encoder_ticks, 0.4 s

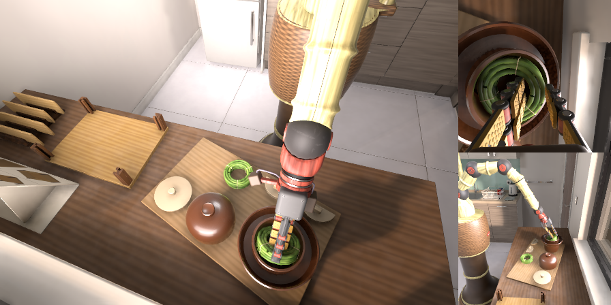R joints 0 40 35 74 2 0 -91, 804 -2 966, 52 0 -85, 85 -1 52, 30. Torso joints 416. Base. Camera 948 -37 1536, -53 -22 -82, -30 95 -7
2050,2504,2443,2886,2067,2046,1010,30,416,0,0,2048

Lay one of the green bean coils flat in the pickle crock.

2051,2580,2432,2829,2070,2078,1007,1,416,0,0,2048
